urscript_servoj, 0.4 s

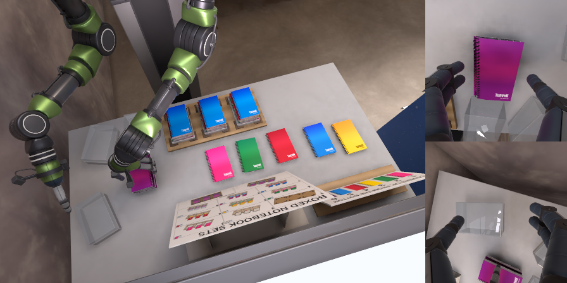R joints 32 -12 112 34 -55 111, 468 -422 160, 30 -29 -91, -91 -37 -19, 102, tips 0 -60 146, 12 59 147, -12 59 146. L joints -45 20 65 32 -58 125, 436 -209 73, 0 0 -100, 1 -100 0, 97, tips 0 58 145, 12 -56 147, -12 -57 147. Torso joints 760. Base. Camera 755 26 881, -40 6 -91, 27 96 -6
servoj([0.5666, -0.2149, 1.9624, 0.5860, -0.9649, 1.9346]) # right
rq_move(49) # right
set_thumb([0.000, -0.060, 0.146]) # right
set_index([0.012, 0.059, 0.147]) # right
set_middle([-0.012, 0.059, 0.146]) # right
servoj([-0.7897, 0.3525, 1.1360, 0.5561, -1.0191, 2.1875]) # left
rq_move(58) # left
set_thumb([0.000, 0.058, 0.145]) # left
set_index([0.012, -0.056, 0.147]) # left
set_middle([-0.012, -0.057, 0.147]) # left
set_torso([0.760])
set_base([0.000, 0.000, 0.0000])

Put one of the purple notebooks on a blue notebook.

rq_move(48) # right
set_thumb([0.000, -0.060, 0.145]) # right
set_middle([-0.012, 0.060, 0.146]) # right
servoj([-0.7994, 0.3600, 1.0304, 0.5883, -0.9310, 2.1329]) # left
set_index([0.012, -0.057, 0.147]) # left
set_middle([-0.012, -0.057, 0.146]) # left
set_base([0.000, 0.000, -0.0001])
